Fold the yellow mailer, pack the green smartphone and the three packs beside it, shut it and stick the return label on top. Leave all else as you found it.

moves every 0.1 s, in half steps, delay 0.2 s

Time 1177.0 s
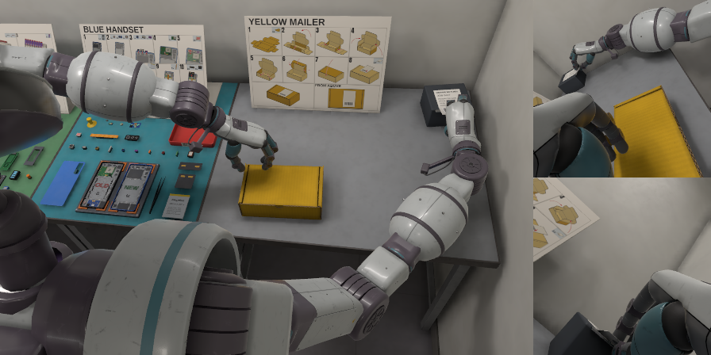C553 R615723470526555579501418557000t521550652i529569655m505567655e526718332 L471715427500600500401500485043t521474653i530410655m506411655e339619424

hold
Re513498485
Re529494469
Re541490460
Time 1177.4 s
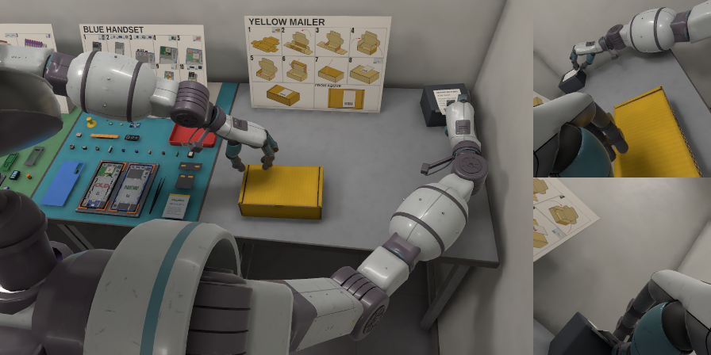C553 R615723470526555579501418557000t521550652i529569655m505567655e527718331 L471714427500600500401500485043t521474653i530410655m506411655e339619424

Re543488460
Re543486462
Re541484464
Re539482469
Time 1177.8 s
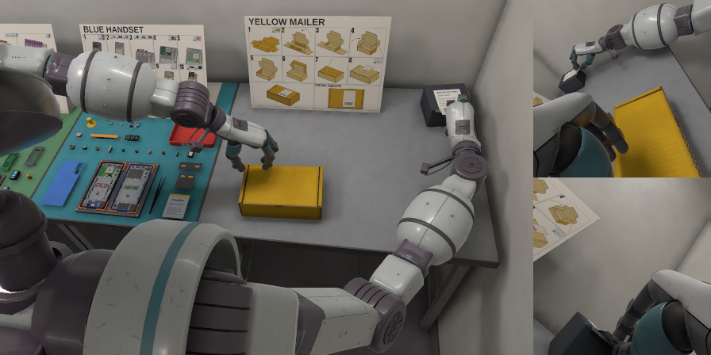C553 R615723471526555579501418557000t521550652i529568655m505567655e535715323 L471714427500600500401500485043t521474653i530410655m506411655e339619424

Re536480473
R500502496e530484475
R499492492e520490478
R501480488
